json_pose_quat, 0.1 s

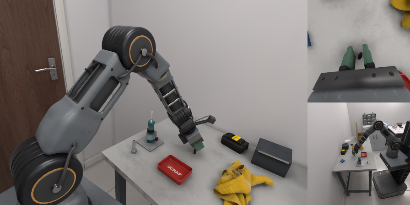R 564 -185 867, 41 -40 -82, -70 -72 0, 22. Base. Camera -60 -319 1317, 79 47 -40, 53 -84 7
{"arm": {"position": [0.564, -0.185, 0.867], "rotation": [0.112, 0.885, -0.358, 0.277], "gripper": 0.022}, "base": [0.000, 0.000, 0.000]}

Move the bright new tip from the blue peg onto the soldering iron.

{"arm": {"position": [0.564, -0.180, 0.903], "rotation": [0.111, 0.886, -0.354, 0.277], "gripper": 0.045}}
